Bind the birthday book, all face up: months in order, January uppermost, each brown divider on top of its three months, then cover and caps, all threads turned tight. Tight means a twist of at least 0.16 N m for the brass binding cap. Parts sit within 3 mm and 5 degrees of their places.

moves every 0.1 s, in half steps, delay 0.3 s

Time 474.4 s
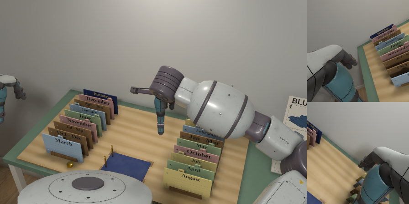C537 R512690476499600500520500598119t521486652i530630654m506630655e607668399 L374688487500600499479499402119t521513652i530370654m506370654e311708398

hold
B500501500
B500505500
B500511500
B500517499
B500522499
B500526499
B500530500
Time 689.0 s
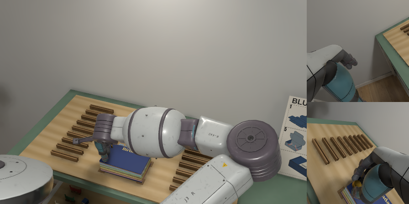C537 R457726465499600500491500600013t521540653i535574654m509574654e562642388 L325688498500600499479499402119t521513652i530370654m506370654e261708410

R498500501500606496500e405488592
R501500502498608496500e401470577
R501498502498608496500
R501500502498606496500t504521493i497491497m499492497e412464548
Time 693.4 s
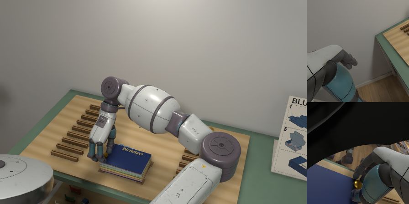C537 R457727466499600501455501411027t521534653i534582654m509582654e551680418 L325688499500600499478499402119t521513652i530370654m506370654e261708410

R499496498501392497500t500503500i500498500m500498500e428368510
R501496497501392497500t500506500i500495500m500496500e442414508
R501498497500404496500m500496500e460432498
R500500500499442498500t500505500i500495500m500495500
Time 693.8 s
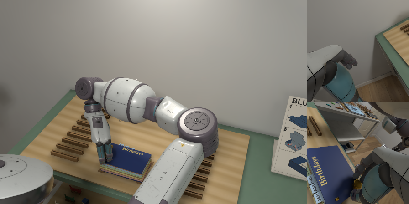C537 R456727466499600501531501405027t521534653i534582654m509582654e535664427 L325688499500600499478499402119t521513652i530370654m506370654e261708410

Rt500500499i500495500m500495500e489476496
Ri500499500
Rt500503499i500499500m501500500
R500500500502512499500t501514497i499495498m500497498
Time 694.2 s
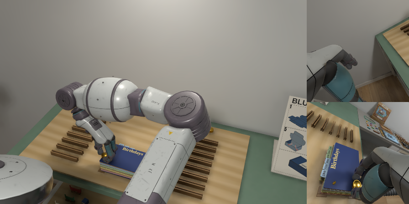C537 R456726466499600500576501435018t522538654i534577655m509577654e527649427 L325688499500600499478499402119t521513652i530370654m506370654e261708410

R500500500502552499500t502521495i498491497m499493497e505502498
R500500500500588500500t502519495
R503500501498606501500t503519494i498491497m499492497e528506485
R502500499498608501500t503521493i498489496m500491496
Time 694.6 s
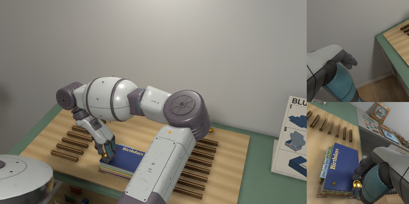C537 R456726465500600501571501430016t521539653i534575655m509575654e526648427 L325688499500600499478499402119t521513652i530370654m506370654e261708410

R502500499500608500500t503523492i498488496m500490496e554506465
R502500499501606502500e575532458
R502500499501606502500e594558450
R502502499500608504500e597564442
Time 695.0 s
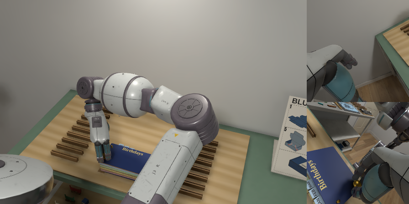C537 R456726466501600501503500400013t521541653i534575654m508574654e531649424 L325688499500600499478499402119t521514652i530370654m506370654e261708410

R501500497502608504500e593546428
R501500497501608502500
R499502498501606502500e569490415
R499502498502604504500e557468411
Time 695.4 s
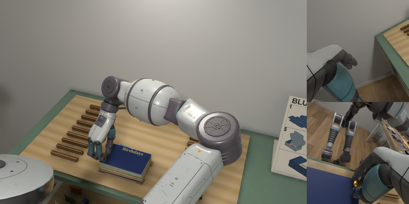C537 R457726466501600500432501427013t521541653i534575654m509574654e548658414 L325688499500600499478500402119t521513652i530370654m506370654e261708410

R499500498503598503500
R499500498503592501500e526442425
R497502499503578501500
R497500499503564501500e495430454
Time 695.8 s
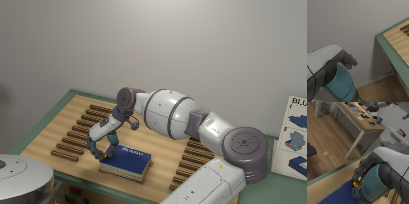C537 R457726465501600499400501495013t521541653i534575654m509574654e562657398 L325688499500600499478500402119t521513652i530370654m506370654e261708410

R498500501503556501500
R498500501503552501500
R498502501502552499500e483450481
R500502500501550497500e493478490
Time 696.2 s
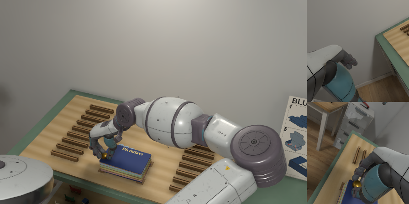C537 R457726465500600498412501547013t521540653i534575654m509574654e564644385 L325688499500600499478499402119t521513652i530370654m506370654e261708410

R500502500501550497500e497496499
R498502501502550499500e502508505
R498500501502554499500e508524514
R501502502502564499500e505540531
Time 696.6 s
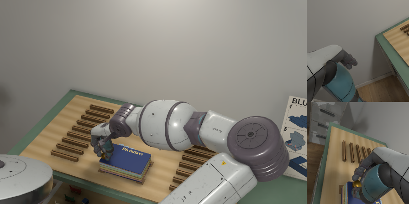C537 R457726465500600499435501576013t521541653i534575654m509574654e561634381 L325688499500600499478499402119t521513652i530370654m506370654e261708410

R501502502501572497500e500550548
R499502503501582497500t504524492e489556568
R499502503501592497500e467554589
R499500503501600497500
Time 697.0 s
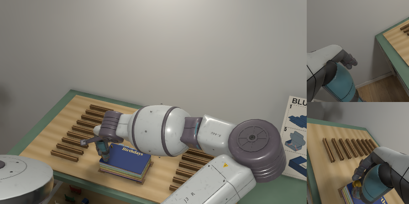C537 R457726465499600499473501596013t521541653i534575654m509574654e562639384 L325688499500600499478499402119t521513652i530370654m506370654e261708410

R499500503500606496500e419508604
R499500503500608496500
R501500502498608496500e403478582
R501500502498608496500e405466566
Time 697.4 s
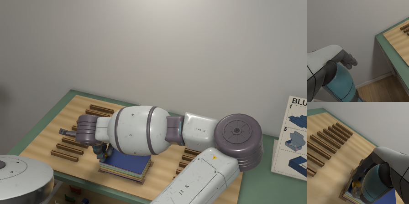C537 R456726465498600500540501592013t521540653i534575654m509574654e556647400 L325688499500600499478499402119t521513652i530370654m506370654e261708410

R500500500498606495500e408464554
R501498502498590495500t502512497i499494498m500496498e424464536
R501498502498562496500t500499500i500499500m500499500e450474520
R502498499499540498500i500501500m500501500e470486511
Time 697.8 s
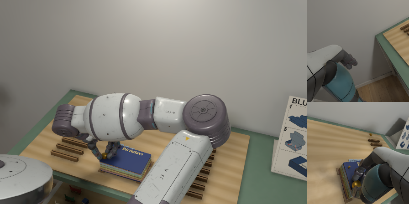C537 R456726465497600501593502537013t521540653i534575654m509573654e538645417 L325688499500600499479499402119t521513652i530370654m506370654e261708410

R502498499497530499500e474480505
R500500500497528499500t501500500i500501500m500501500e469464499
R500498500499530498500i500502500m500501500e465458496
R498500501500530500500t501497500i500505500m500505500e444428483
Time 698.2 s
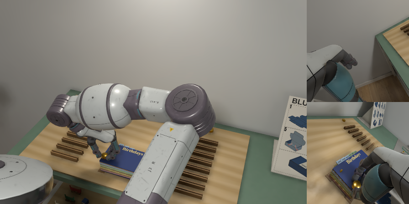C537 R456726465499600501600501495017t520537653i534576655m509575654e528640422 L325688499500600499478499402119t521513652i530370654m506370654e261708410

R500500500500524500500t501496500i499506500m500506500e434412475
R500496500500514500500t501496499i499504500e454440481
R500496500500486500500t500499499
R503502501500440500500e541524495
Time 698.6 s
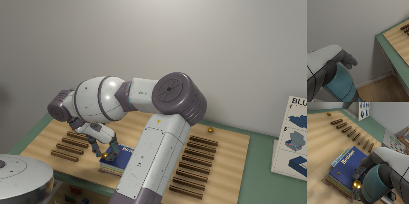C537 R456727466499600500596501474022t521536654i534579655m509578654e519630420 L325688499500600499478499402119t521513652i530370654m506370654e261708410

R504502500500406500500t500501500e573540487
R504502498500394500500e597560483
R501498497500392500500e609568474
R499500498501392502500e620584464
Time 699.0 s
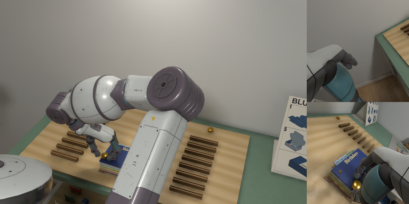C537 R456726466500600500600500498028t521534653i533582655m509581654e517624417 L325688499500600499478499402119t521513652i530370654m506370654e261708410

R499502498501392502500e627602455
R502502499501392502500
R504502500501394502500
R504498498502396504500e594556412
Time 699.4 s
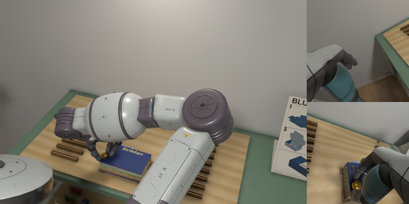C537 R456726465500600499573501569027t521534653i533582655m509581654e538637412 L325688499500600500478500402119t521513652i530370654m506370654e261708410

R501500497502402504500
R502498499502410504500e564544428
R503500501500416504500
R502500504499422503500
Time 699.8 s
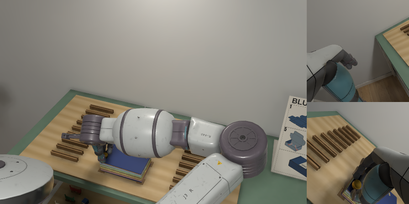C537 R457726465501600499505501600027t521534653i533582655m509581654e560652398 L325688499500600500478500402119t521513652i530370654m506370654e261708410

R501500502499426503500e525530473
R501500502499430503500
R501500502500430504500e515558500
R501500502499428503500
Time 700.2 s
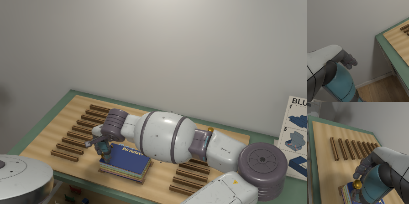C537 R457726465502600500448501586027t521534653i533582655m509581654e570660387 L325688499500600499478500402119t521513652i530370654m506370654e261708410

R503502501499428503500
R501500502498426501500
R498500501498420501500
R498500501498414501500e468536560
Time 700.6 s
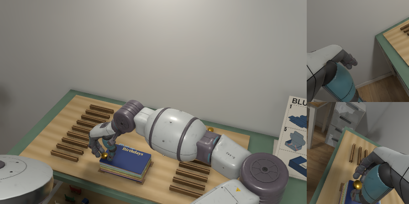C537 R457726465501600500413501549027t521534653i533582655m509581654e572669387 L325688499500600499478500402119t521513652i530370654m506370654e261708410

R499500503497406499500
R499500503497398499500e438520587
R498500501496392500500
R498500501497390499500e424508586
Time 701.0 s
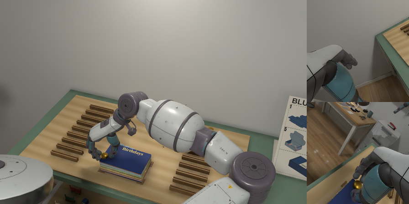C537 R457726465500600501400501492027t521534653i533582655m509581654e568678396 L325688499500600499478499402119t521513652i530370654m506370654e261708410

R498500501499392498500e418490582
R498498501498392496500e419480573
R498498501498392496500e423472563
R496498502498392496500e423426549
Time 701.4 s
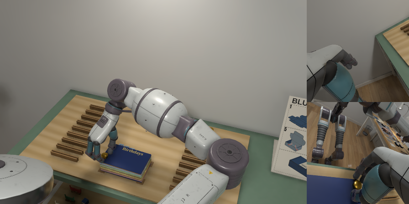C537 R457726466499600501434500425027t521534653i533582655m509581654e555682413 L325688499500600499479499402119t521513652i530370654m506370654e261708410

R497498499498392496500e424380531 Le500502500
R497496499501392497500i500499500m500499500e427360513
R499494498501392497500t500504500i500495500m500496500e429370503
R501498497498396496500e452418500
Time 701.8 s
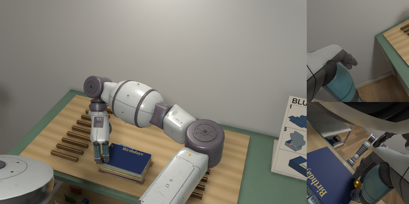C537 R456727466499600501506501400027t521534653i533582655m509581654e540674426 L325688499500600499478499402119t521513652i530370654m506370654e261708411

R502498499499430498500i500495500m500496500
Rt500503500i500499500m500495500
Rt500498500
R500500500501500497500m500495500
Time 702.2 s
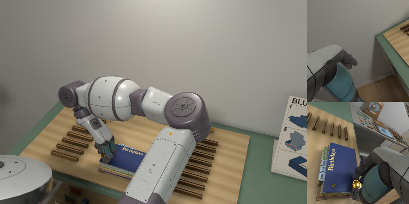C537 R456726465499600500572500431020t522537653i533579655m509578654e527650427 L325688498500600499478499402119t521513652i530370654m506370654e261708410

R499500498501504497500t501507499i500496499m500498499
R500500500500538500500t501514497i499493498m500495497e504502498
R501500502501580502500t501512497m500497497e512500492
R501500502500602500500t501512497i499493498m500496498
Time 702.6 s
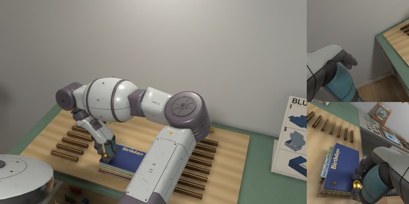C537 R456726465500600500576500435020t521536653i533578655m509574655e527650427 L325688499500600499478499402119t521513652i530370654m506370654e261708410

R502500499500608500500t502514496i499492498m500495498e537506479
R502500499499608503500t502516495i499491497m500493497e551502467
R502500499499608503500t503518494i498491497m500493497e565516460
R502502499499608503500t503521493i498489496m499491496e587554455
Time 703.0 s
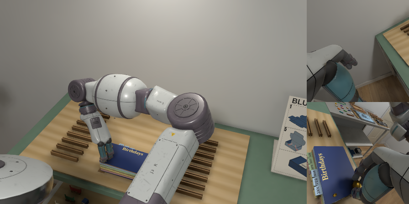C537 R456726466501600501529501404015t521539653i534576654m509574653e529650426 L325688499500600499478499402119t521513652i530370654m506370654e261708410

R502502499501608502500t504522493e592558446
R501502497501608502500e591546433
R501500497502608504500
R501502497502608504500
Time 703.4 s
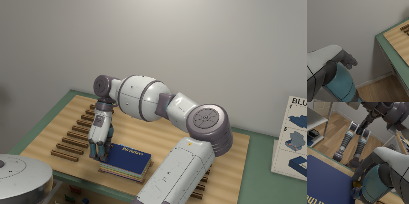C537 R456726466502600500452501412014t521540652i534575654m509573653e542654419 L325688499500600499478500402119t521513652i530370654m506370654e261708410

R501502497502606504500
R499502498502600504500e550470416
R499502498502592504500e532450424
R499502498501582502500
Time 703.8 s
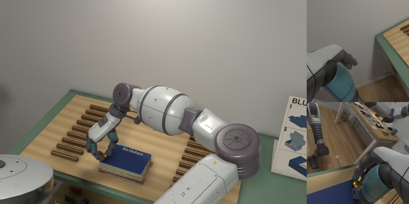C537 R457726466502600500404502471013t521540653i534575654m508573653e558659404 L325688499500600499478500402119t521513652i530370654m506370654e261708410

R499502498501572502500e501430447
R499502498503564501500
R499502498503560501500
R497502499502556499500e479436477
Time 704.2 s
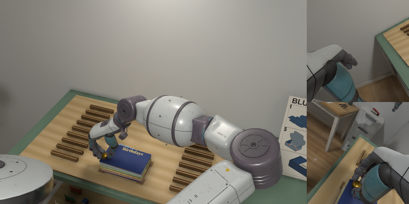C537 R457726466501600498406501534013t521540653i534575654m508573653e565650389 L325688499500600499478500402119t521513652i530370654m506370654e261708410

R497502499502552499500i498489496m500493497e490468487
R497502499502550499500e497492497
R498502501502550499500e502508505
R498502501502554499500e507526516
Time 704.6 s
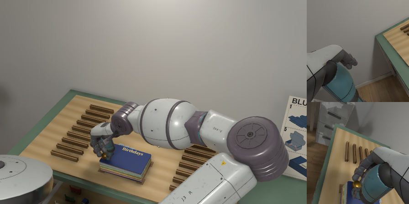C537 R457726465500600499429501570013t521540653i534575654m508573653e561635382 L325688499500600499478500402119t521513652i530370654m506370654e261708410

R497502499502564499500e508544532
R498502501502572499500e501552548
R498504501502580499500e488558567
R498502501501592497500e466550587
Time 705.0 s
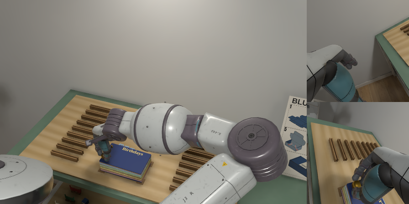C537 R457726465499600499461501592013t521540653i534575654m508573653e562636383 L325688499500600499478499402119t521513652i530370654m506370654e261708410

R498502501501602497500
R498502501501606497500e421514603
R496502502500606496500t505522492
R499502503500606496500e399478584
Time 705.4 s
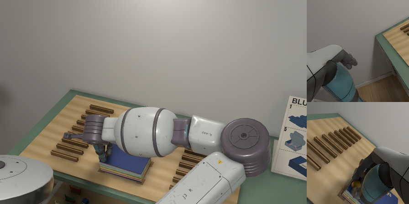C537 R457726465498600499522501598013t521540653i534575654m508573653e560647395 L325688498500600499479499402119t521513652i530370654m506370654e261708410

R499500503500608496500e399466569
R498500501498608496500e409470556
R499500503498592496500t502511497i499494498m500497499e422462537
R501500502498562496500t500499500i500499500m500499500
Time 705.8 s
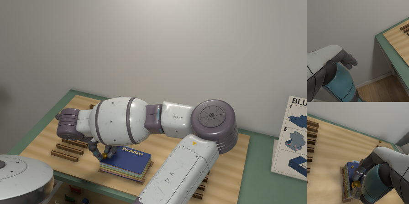C537 R456726465498600501584502555013t521539652i534575654m508572653e543647414 L325688499500600499478499402119t521513652i530370654m506370654e261708411

R501500502499540498500t500499500i500501500m500500499e467482510
R501500502499532498500t500499500m500500499e469476505
R498500501499532498500i500501500m500501500e465462500
R498500501499532498500t501500500i500501500m500501500e457446493
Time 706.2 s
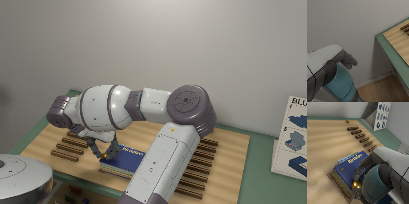C537 R456727465499600501600501500016t521538652i534575654m508573654e529640421 L325688499500600499478499402119t521513652i530370654m506370654e261708410

R498500501500530500500t501497500i500503500m500503500e433410477
R500498500500522500500i500504500m500503500e438418475
R500496500500508500500i500502500m500503500
R502500499500466500500t501500500e515504494
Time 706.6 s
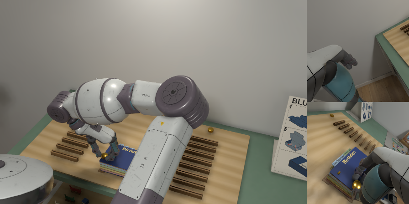C537 R456727465500600500597500477019t520537653i534577654m509575653e521633421 L325688499500600499479499402119t521513652i530370654m506370654e261708410

R503502501500422500500t500501500i500501500m500503500e552524490
R502502499498398501500m500503501e587552488
R501500497500392500500t500500501e602562479
R501500497501392502500i499501501e613572468
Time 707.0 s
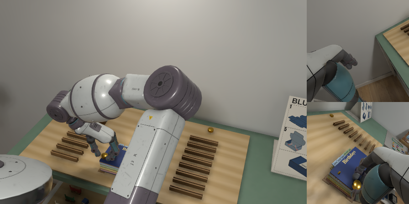C537 R456727466500600500599500487024t521534653i534580654m509578653e515623418 L325688499500600499478499402119t521513652i530370654m506370654e261708410

R501500497501392502500e619586458
R502502499501392502500
R503502501501392502500
R502498499502394504500e602552413
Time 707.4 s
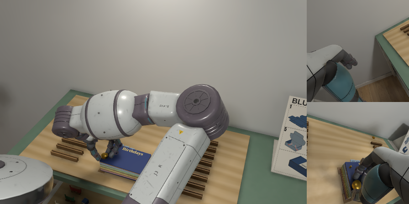C537 R456727465500600499580501560026t521534653i534581655m509581654e534634414 L325688499500600500478500402119t521513652i530370654m506370654e261708410

R501500497502398504500m501501500
R502500499502406504500e576554425
R503500501502416504500
R503498503502422504500e543538450
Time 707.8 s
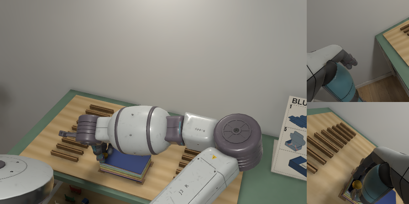C537 R456727465501600499516501599026t521534654i533581655m509581654e556648400 L325688499500600500478500402119t521513652i530370654m506370654e261708410

R503500501500424504500
R501498502499428503500
R501500502499430503500e519550494
R501500502499430503500e514580511
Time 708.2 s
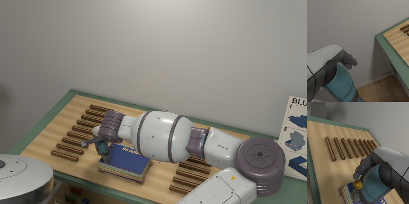C537 R457727465501600500456501590027t521534654i533581655m510582654e568657388 L325688499500600499478500402119t521513652i530370654m506370654e261708410

R501502502499428503500
R501502502499428503500
R500498500498424501500
R500498500498418501500
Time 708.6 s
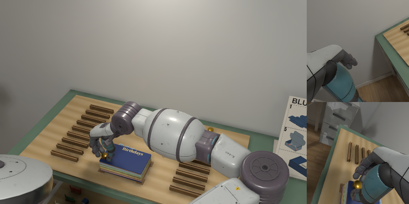C537 R457727465501600500418501557027t521534654i533581655m510582654e572667386 L325688499500600499478500402119t521513652i530370654m506370654e261708410

R499500503498410501500
R499502503498402501500e449528577
R498500501497394499500
R498498501499392498500e426514590
